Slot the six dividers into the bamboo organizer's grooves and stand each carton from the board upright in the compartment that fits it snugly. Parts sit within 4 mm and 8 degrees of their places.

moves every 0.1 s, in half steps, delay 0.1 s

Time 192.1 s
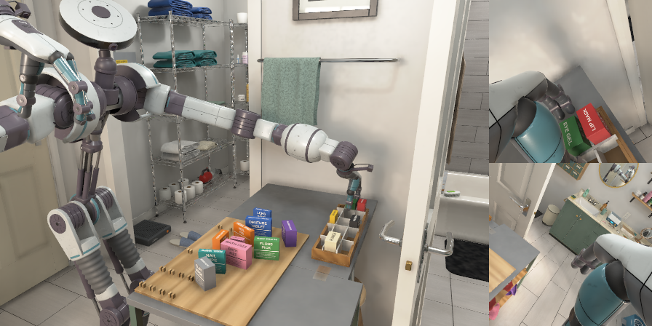C517 R413526416501600500595499469119t521486652i530630654m506630655e316558415 L609651595500600496455497411082t521494653i534391655m510391655e500575633

hold
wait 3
L500496500
L500484500
L498468499
L489448495499504502500
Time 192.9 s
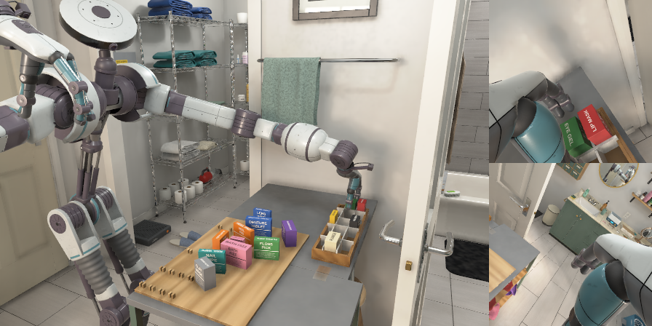C517 R413526416501600500595499469119t521486652i530630654m506630655e316558415 L609648595500600496455497411085t521495653i534389655m510389655e500574635

L473438486501512502500
L444450470503526503500
L417472454505540505500e490496580
L402492448504552507500e486500579
L400496447506558510500e486498571
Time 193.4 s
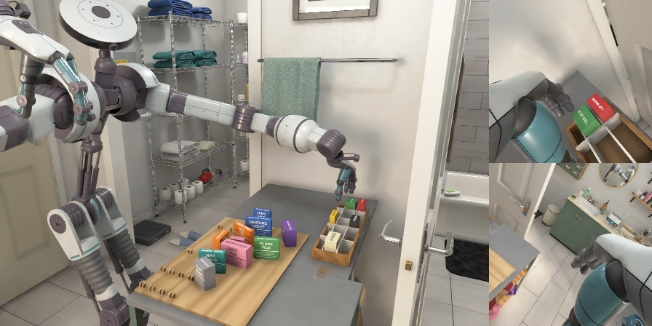C517 R413526416501600500595499469119t521486652i530630654m506630655e316558415 L591638585497600501430498429085t521495653i534389655m510389655e499572651

L404500448506560508500e485498560
L408506449506560508500e488498551
L414502451507558506500
L418502452507558506500
L419502455507560506500
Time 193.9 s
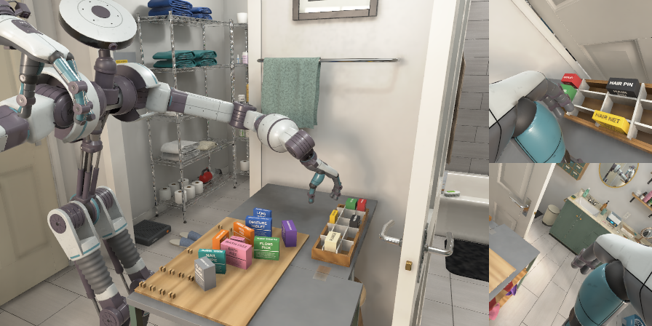C517 R413526416501600500595499469119t521486652i530630654m506630655e315558415 L571638574496599509405499468085t521495653i534389655m510389655e495572664

L421502457507560504500e493490531
L421502457508560502500e494488528
L421502457508560502500e493490525
L423502458508560502500e494492523
L424502458508560500500e494490521
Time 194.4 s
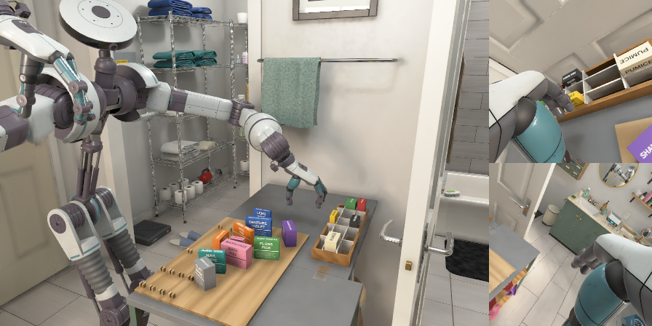C517 R413526416501600500595499469119t521486652i530630654m506630655e315558415 L549638563504598519403499525085t521495653i534389655m510389655e494569671

L424504460506558500500e495492519
L424500460505558497500e495490517
L422502460505560497500
L422502460505560497500
L421500461505560497500
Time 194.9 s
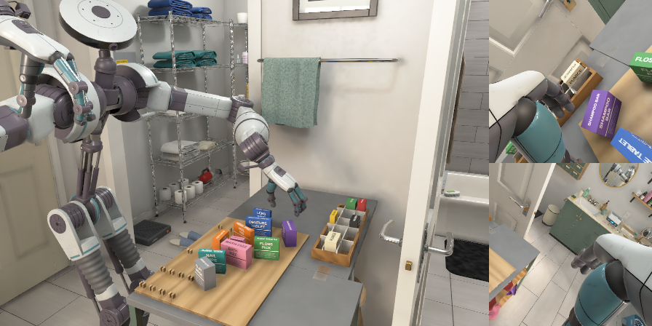C517 R413526416501600500595499469119t521486652i530630654m506630655e316558415 L531638552518596519429499570085t521495653i534389655m510389655e493567675

L421502461505560495500e500488508
L422502460504560495500e501486504
L418502458502560494500e502488501
L416502458502560494500e503488497
L414504459502560494500e507488491
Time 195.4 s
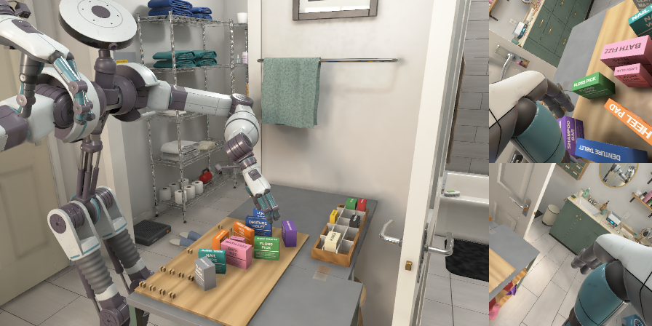C517 R413526416501600500595499469119t521486652i530630654m506630655e315558415 L511638542533594510473500596085t521495653i534389655m510389655e493565675

L410502456500560494500e508488486
L407502455500560494500
L403502452500558494500
L401506452499556496500
L407508453497550497500
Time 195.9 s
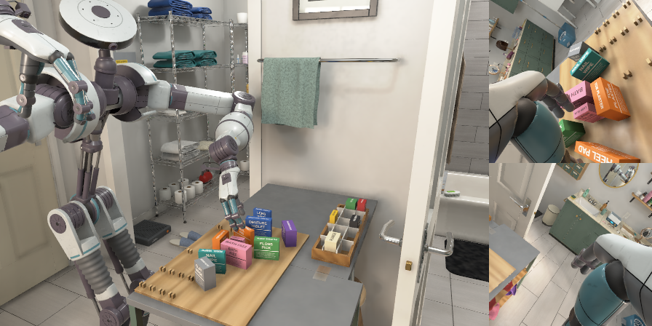C517 R413526416501600500595499469119t521486652i530630654m506630655e315558415 L487639530539591491523500597085t521495653i534389655m510389655e496562669

L422508460497540497500e516490459
L445514472498526499500
L471518484500514500500
L489516495
hold
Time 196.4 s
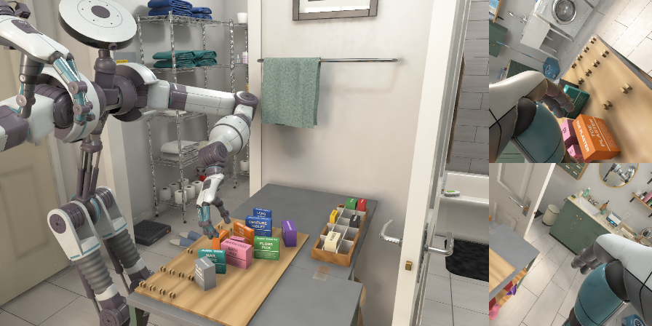C517 R413526416501600500595499469119t521486652i530630654m506630655e315558415 L477642524539591484539500592085t521495653i534389655m510389655e498562662

L500500500
hold
hold
L501506498
L501512498498498499500
L501520498
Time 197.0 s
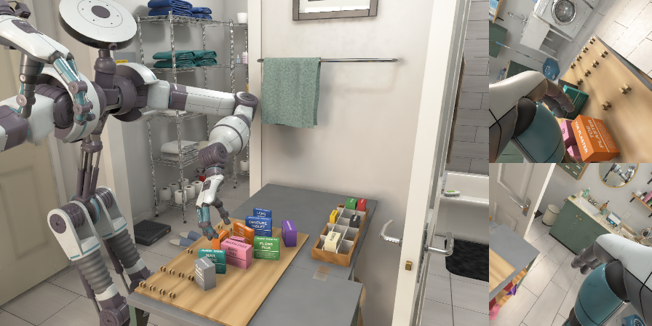C517 R413526416501600500595499469119t521486652i530630654m506630655e315558415 L477643524539591483538501592085t521495653i534389655m510389655e498564662

L500526500
L500530500
L498532499
L500524500
L500518500
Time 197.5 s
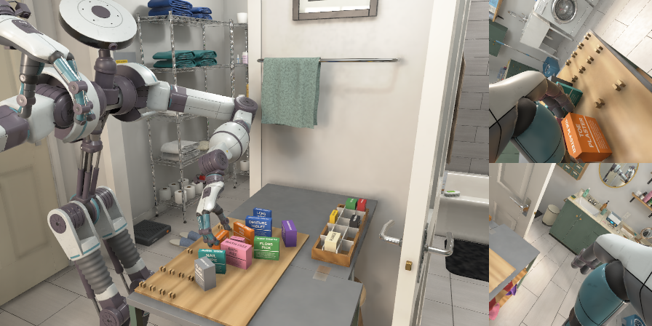C517 R413526416501600500595499469119t521486652i530630654m506630655e315558415 L477650524539591483538501593085t521495653i534389655m510389655e497569662

L500510500
hold
hold
Lt500497500i500502500m499502500
Lt500493500i500505500m499505500
Li500505500m500505500
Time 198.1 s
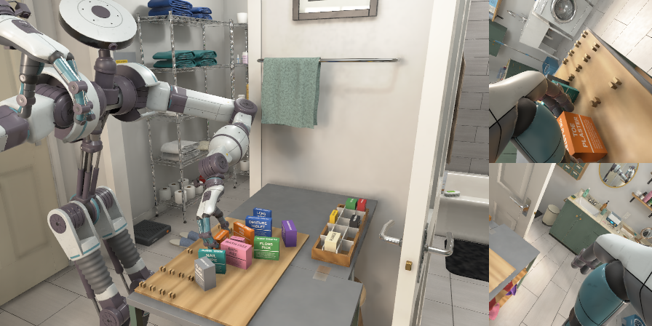C517 R413526416501600500595499469119t521486652i530630654m506630655e315558415 L477651524539591483538501593080t521492653i534392655m509391655e496570662

Lt500495500i500505500m500505500
Lt500496500i500505500m500505500
Lt500496500i500505500m500505500
Lt500496500i500505500m500505500
Lt500498500i500501500m500501500
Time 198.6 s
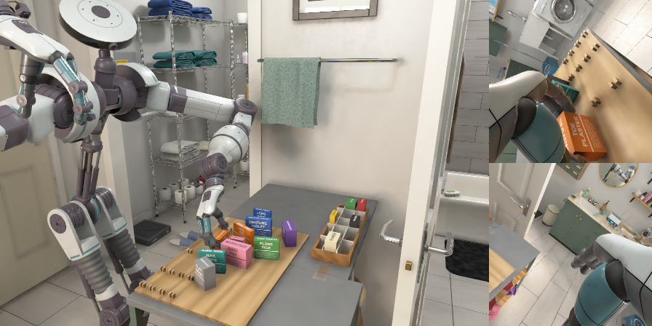C517 R413526416501600500595499469119t521486652i530630654m506630655e315558415 L477651524539591483538501593068t521487653i534399655m509398655e496570662

Lt500492500i500502500m500502499
Lt501487500i499505500m500505499
L500498500t501485499i499506500m500506499
L500484500t501485499i499508500m500508499
L500466500
L500438500i500508499m500508499
L500418500e514438502
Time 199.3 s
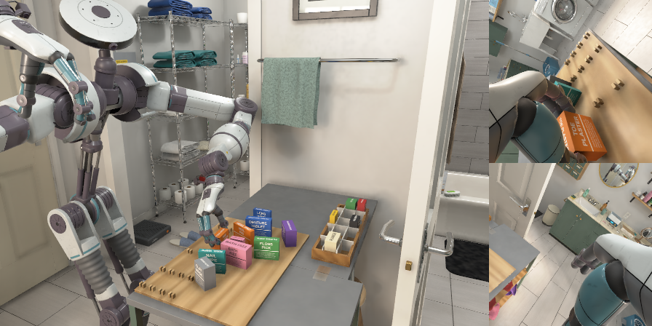C517 R413526416501600500595499469119t521486652i530630654m506630655e315558415 L477646524539590483538501593066t522485653i534399655m509399654e497566663

L508402500
L521402498
L555428495
L591460492501502502500e505432504
L614486492e504442499
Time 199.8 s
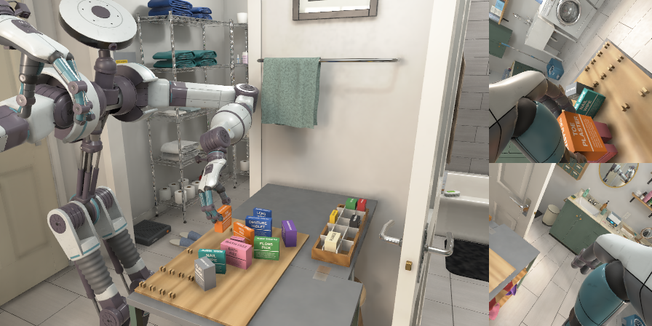C517 R412526416501600500595499469119t521486652i530630654m506630655e315558415 L487625523539591483538501592065t522485653i534399655m509399654e500548664

L619492490500502500500e504450493
L617500491e506464487
L615498490500502500500
L614500492500502500500
L615498490
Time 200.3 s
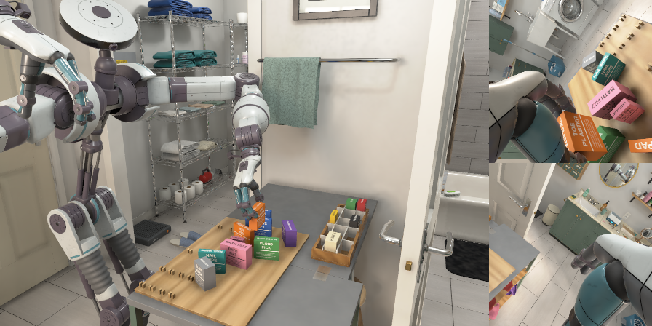C517 R413526416501600500595499469119t521486652i530630654m506630655e316558415 L517624521538591482540501592065t522485653i534399655m509399654e501539661

L615502490500502500500
L615502490e506522472
L617498491501502498500e507526469
L613498490501502498500e506532462
L613502490501502498500e506538456
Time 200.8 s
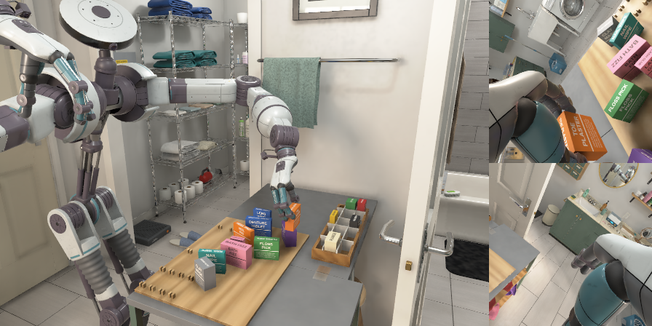C517 R413526416501600500595499469119t521486652i530630654m506630655e316558415 L544624519538591482542501591065t522485653i534399655m509399654e503546653

L615500489501502498500e506534448
L615506490501502498500e506534440
L610516491e504538433
L598524490e503536430
L579534491e500534434
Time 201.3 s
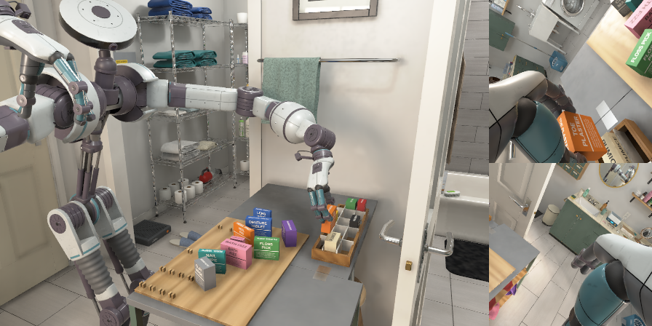C517 R413525416501600500595499469119t521486652i530630654m506630655e315558415 L575626516537591481544501590065t522485653i534399655m509399654e504556637

L547540494e498530454
L521532498e496520478
L504518501e497508495
L499508502501500498500e500502500
hold
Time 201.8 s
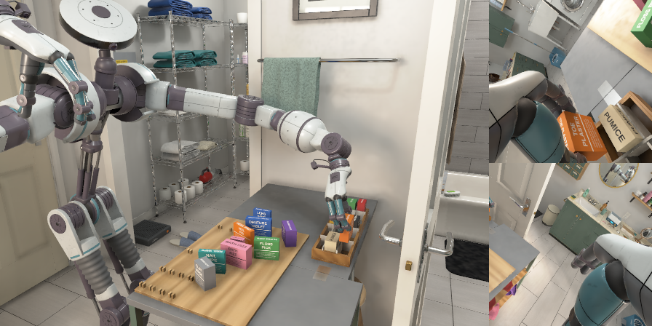C517 R413526416501600500595499469119t521486652i530630654m506630655e315558415 L581633516538591482543500590065t522485654i534399655m509399654e504561630

hold
L502506499501500498500
L502514499
L501522498501498498500
L501524498
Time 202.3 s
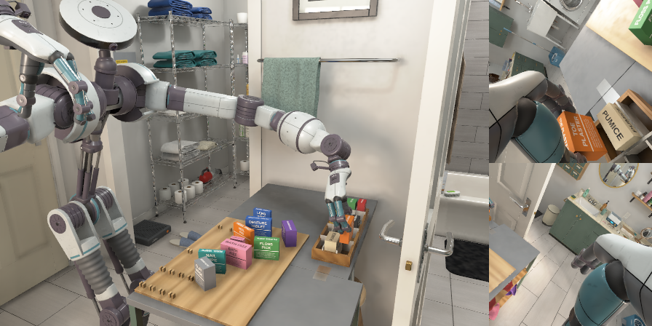C517 R413526416501600500595499469119t521486652i530630654m506630655e316558415 L582636516539590482543500590065t522485654i534399655m509399654e503562630

L500524500
L500526500
L500522500
L500518500
L501510502
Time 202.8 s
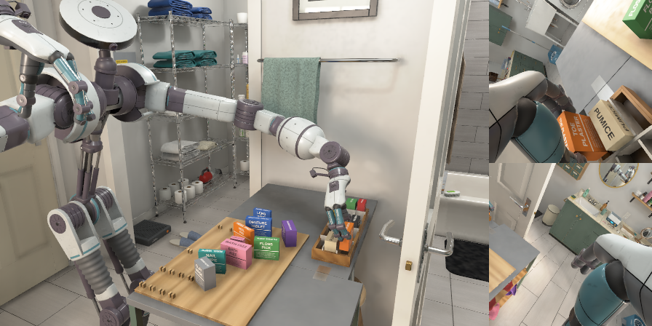C517 R413526416501600500595499469119t521486652i530630654m506630655e316558415 L582642516539590482542499591065t522485653i534399655m509399654e503566628

L499504502
L499504504
L496506505
L498510506
L499514504
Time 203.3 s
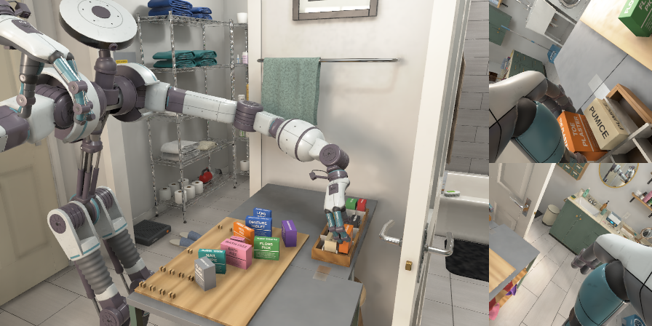C517 R413526416501600500595499469119t521486652i530630654m506630655e316558415 L581644517539590482543499591065t522485654i534399655m509399654e502567629

L500526500e497510489
L501538496e494516484
L501536496e494518484
L499528498e496518491
L501510498e499506496
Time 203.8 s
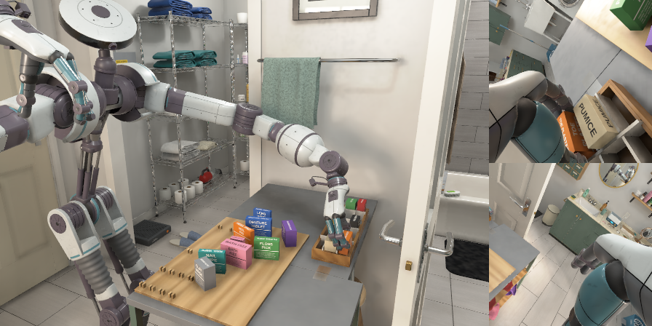C517 R413526416501600500595499469119t521486652i530630654m506630655e315558415 L582651516539590482543499591065t522485654i534399655m509399654e501571626

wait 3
Lt501489499i499505500m499505499
Lt500496500i500502500m500502500
Lt500501500i500499500m500499500
hold
Li500499500m500499500
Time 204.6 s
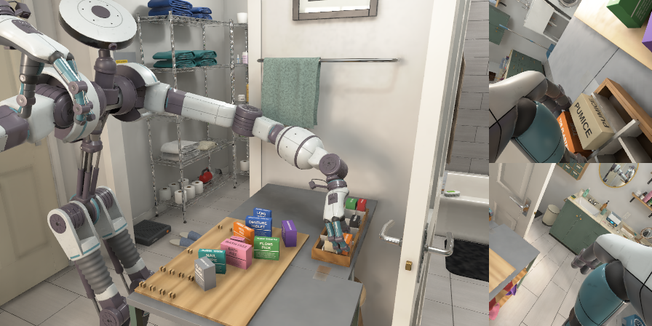C517 R413526416501600500595499469119t521486652i530630654m506630655e315558415 L582651516539590482542499591069t521487653i534398655m509397655e501571626

Lt500501500i500499500m500499500
Lt500503500i500497500m500497500
Lt500507500i500493500m500493500
Lt500507500i500492500m500493500
Li500495500
hold
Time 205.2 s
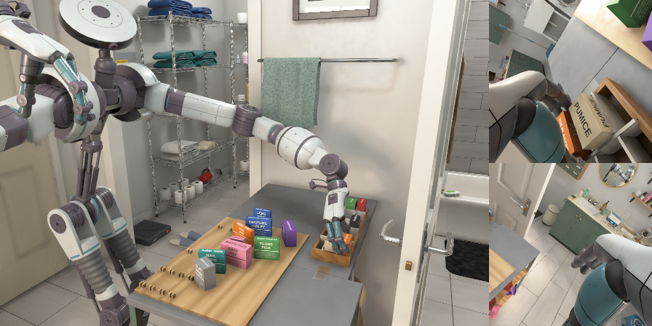C517 R413526416501600500595499469119t521486652i530630654m506630655e315558415 L582652516539590482542499591085t521495654i534389655m509390655e501571626

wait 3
L500496500
L500484500
L499470502
L496446505
L487432511499496502500e510452538
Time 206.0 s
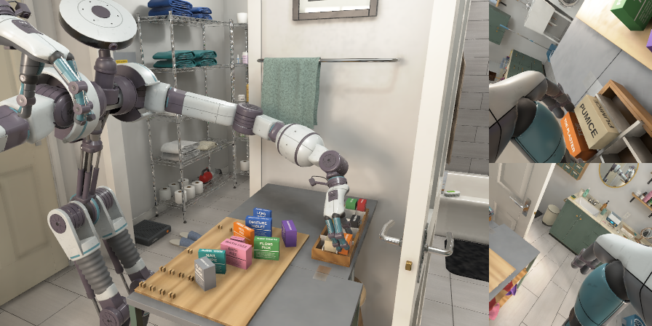C517 R413526416501600500595499469119t521486652i530630654m506630655e315558415 L581644517539590482542499591085t521495654i534389655m509390655e502568629

L462438531503480505500e510432575
L436464553506464510500e508422600
L425486562503456513500e502422598
L430492557500456515500e497418576
L440494550500456515500
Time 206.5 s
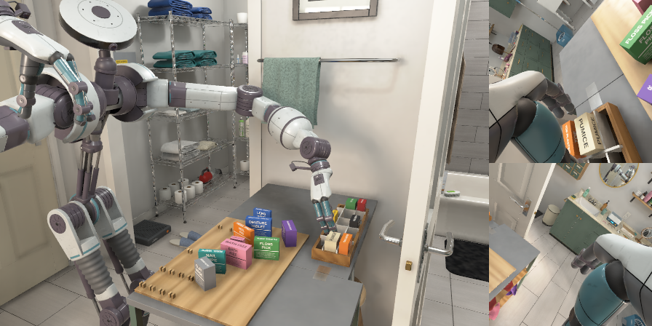C517 R413525416501600500595499469119t521486652i530630654m506630655e315558415 L566636530535594496511500599085t521495654i534389655m509389655e503548649

L444502545500458515500
L446502543500456515500e492462545
L446498545500454515500e487490553
L443500548498452514500
L443496548496450513500
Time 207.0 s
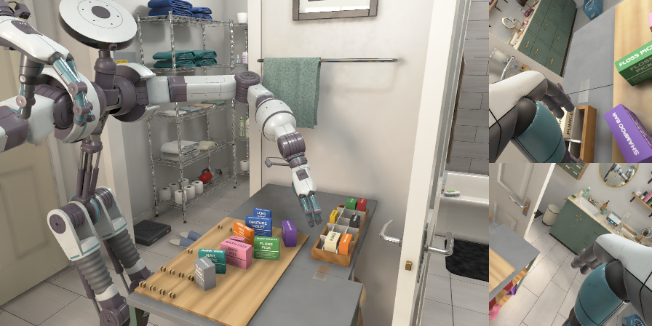C517 R413526416501600500595499469119t521486652i530630654m506630655e316558415 L552636540524597506476500597085t521495654i534389655m509389655e500539662

L440500550494448515500
L440502550494448513500
L442498550492448512500e478522558
L440500552492448512500e476520556
L436500557490448512500e471524558
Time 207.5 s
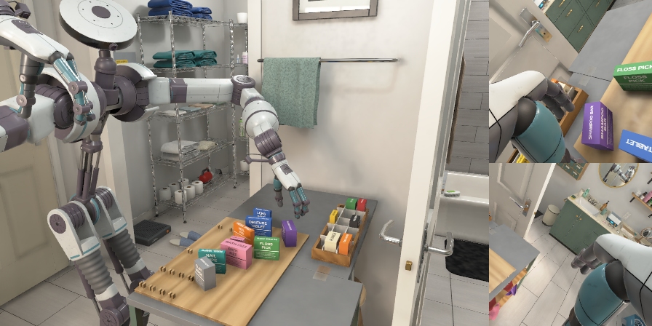C517 R413526416501600500595499469119t521486652i530630654m506630655e316558415 L535636555507600506432500573085t521495654i534389655m509389655e495545678

L429502561491450510500e469524560
L426504564490452507500e465528559
L430508559492458508500e468522555
L440510550492466506500
L460516532497480503500
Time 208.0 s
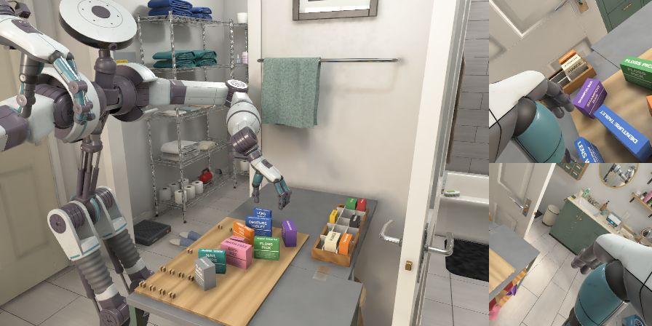C517 R413526416501600500595499469119t521486652i530630654m506630655e316558415 L519637568500600499411501545085t521495654i534389655m509389655e486551693

L479520517499492502500
hold
hold
hold
L498500499
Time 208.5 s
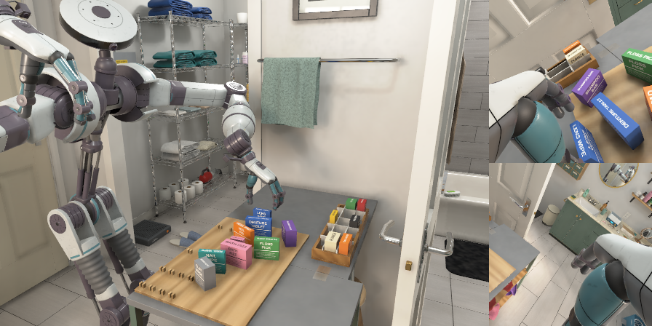C517 R413526416501600500595499469119t521486652i530630654m506630655e316558415 L516640570500600499409500542085t521495654i534389655m509389655e485553694

hold
hold
L500506500
L499510498
L497518497
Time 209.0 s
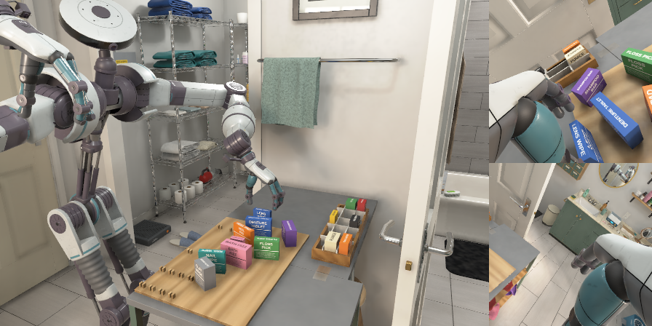C517 R413526416501600500595499469119t521486652i530630654m506630655e316558415 L516641570500600499409500542085t521495654i534389655m509389655e485554694

L498522499
L500530500
L500530500
L500528500e502508492
L500520500
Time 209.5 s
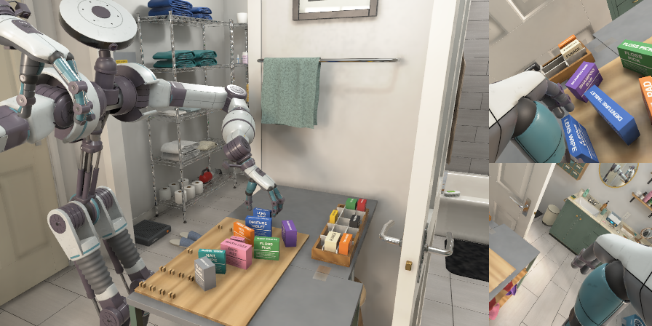C517 R413526416501600500595499469119t521486652i530630654m506630655e316558415 L516648570499600499409500542085t521495654i534389655m509389655e485557693

L500512500
hold
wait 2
Li500501500m500501500
Lt500497500i500504500m500504500
Lt500496500i500505500m500505500
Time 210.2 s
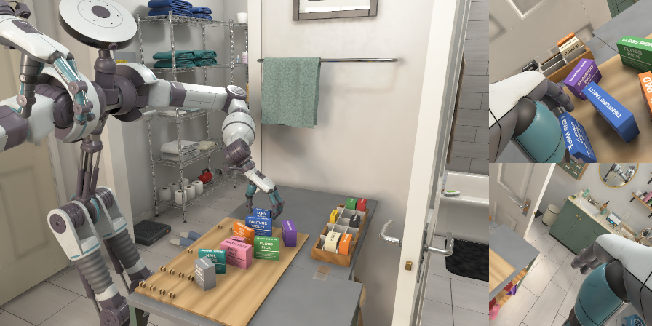C517 R413526416501600500595499469119t521486652i530630654m506630655e315558415 L515649570500600499409500542085t521495654i534390655m509390655e485558692

Lt500496500i500505500m500505500
Lt500496500i500505500m500505500
Lt500496500i500505500m500505500
Li500505500m500505500
Lt500496500i500505500m500505500
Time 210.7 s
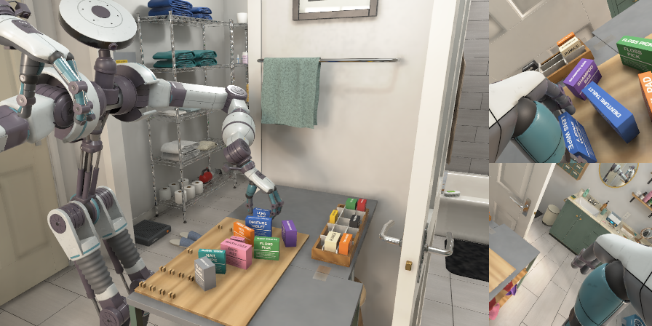C517 R413526416501600500595499469119t521486652i530630654m506630655e315558415 L515649570500600499409500542070t522489654i534398655m509398655e485558692

Lt500501500i500505500m500501500
Lt500499500i500501500m500501500
Lt500493500i499502500m500503499
Lt500486500i499504500m500506499
Lt501485499i499506500m500507499
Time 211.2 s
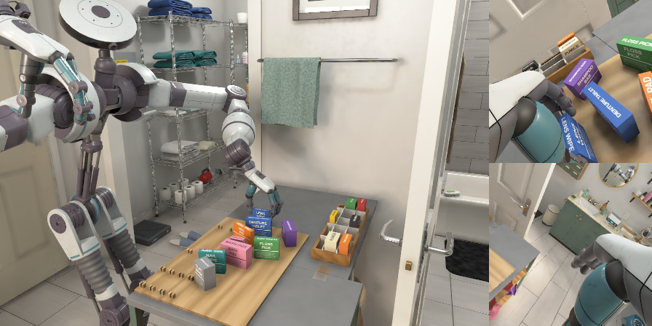C517 R413526416501600500595499469119t521486652i530630654m506630655e315558415 L515649570500600499409500542066t521487654i534401655m509401654e485558692

L500490500t501485499i500508499m500508499
L500474500
L505448497
L510428493i499507499e506462502
L528422475502518501500
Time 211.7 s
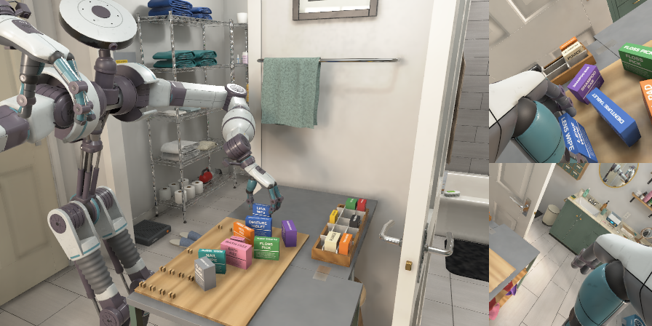C517 R413526416501600500595499469119t521486652i530630654m506630655e316558415 L517638569500600499410500543065t522487654i534402654m509401655e485553693

L548434453502542501500
L565452437502558501500
L570472434499564502500e527454456
L565484439499564502500e529452450
L558488448498558501500e528450445
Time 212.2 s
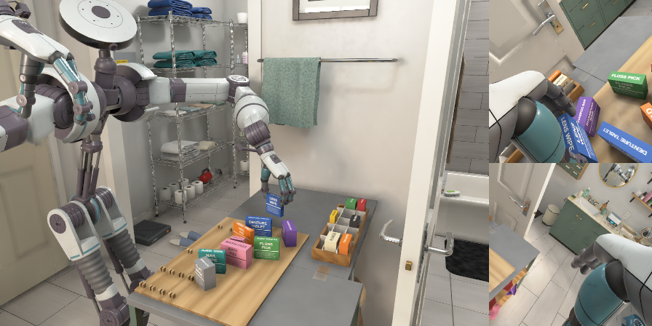C517 R413526416501600500595499469119t521486652i530630654m506630655e315558415 L532629554499600501443499582065t522487654i534402654m509401655e491541684

L550496454498554501500e528466443
L549496458498552499500
L547498457498550499500
L548498455498550499500e518560449
L551500450498554501500e517596438
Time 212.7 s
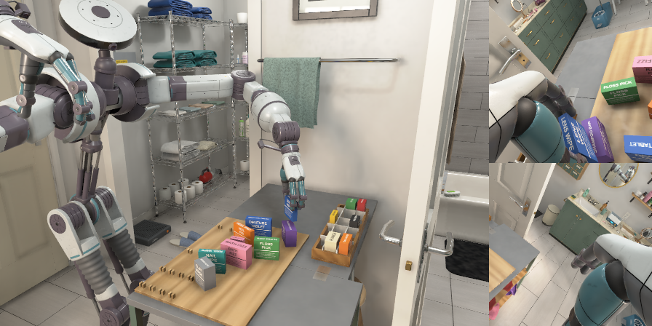C517 R413526416501600500595499469119t521486652i530630654m506630655e315558415 L544628543500600500484500599065t522487654i534402654m509401655e498542670

L554504449499558502500e519604418
L562502441500562500500
L566504435498564499500
L566504433498558499500
L557510443501546498500
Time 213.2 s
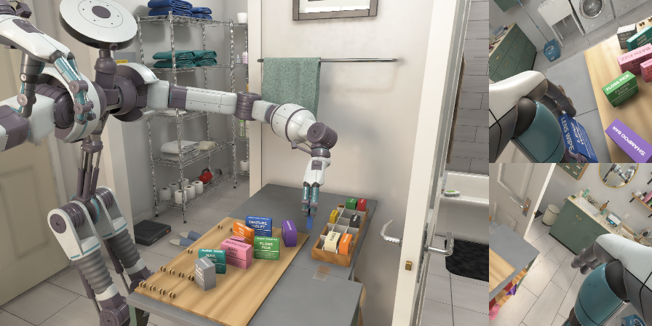C517 R413526416501600500595499469119t521486652i530630654m506630655e316558415 L560629528499600498536502593065t522487654i534402654m509401655e503560641

L538514461502526499500
L520516481503512497500
hold
hold
hold
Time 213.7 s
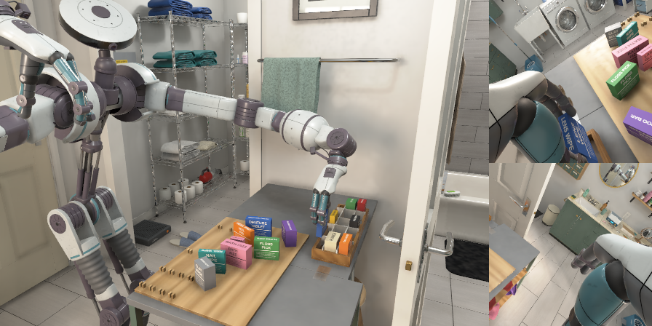C517 R413525416501600500595499469119t521486652i530630654m506630655e316558415 L564631525500600500544500590065t522487654i534402654m509401655e503562625

hold
L499508496502502499500
L500514494503504497500
L497522495501504496500e500500492
L498524499
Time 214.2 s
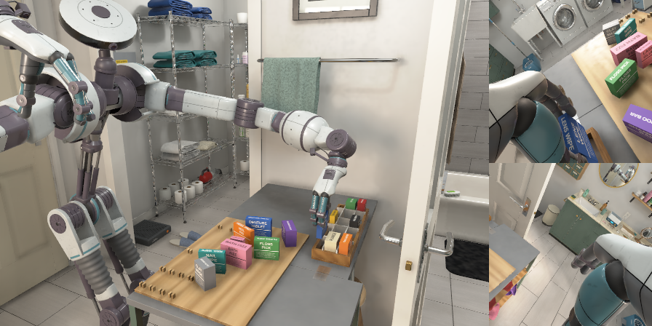C517 R413526416501600500595499469119t521486652i530630654m506630655e315558415 L564634524501600501545499589065t522487654i534402654m509401655e503563624

L499526502
L500526500
L501522498
L501516498
L500510500
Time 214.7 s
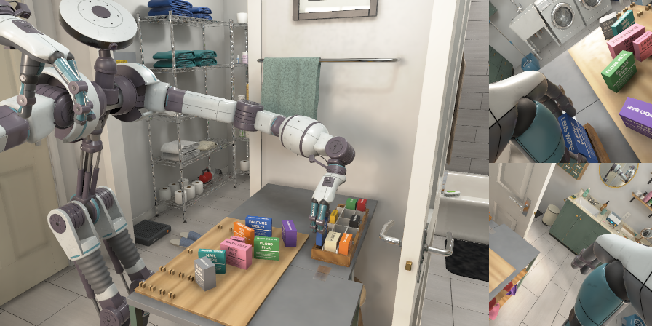C517 R413526416501600500595499469119t521486652i530630654m506630655e315558415 L564640524502600501546499589065t522487654i534402654m509401655e503565623

L501506502
L503504503
L506506502
L506510502
L504516501
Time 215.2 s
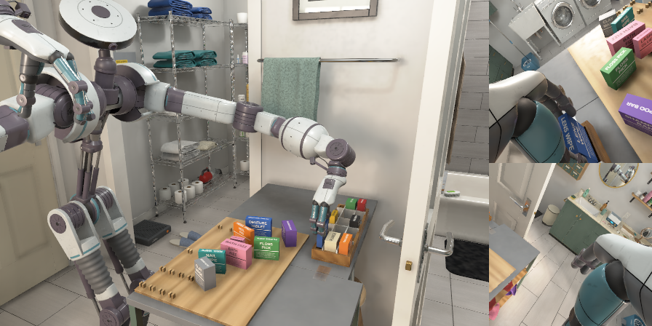C517 R413526416501600500595499469119t521486652i530630654m506630655e315558415 L565642524502600501546499589065t522487654i534402654m509401655e502566622

L500528500
L496538499
L496536499
L498524499
L500512500
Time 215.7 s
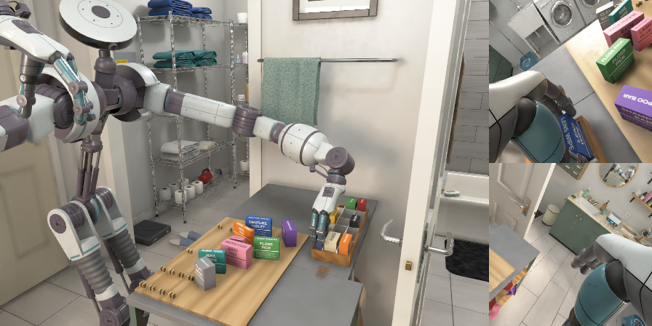C517 R413526416501600500595499469119t521486652i530630654m506630655e315558415 L564650524502600501546499589065t522487654i534402654m509401655e501571620

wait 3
Lt500489499i499505500m500506499
Lt500496500i500502500m500502500
Lt500501500i500499500m500499500
L500502500
Li500499500m500499500
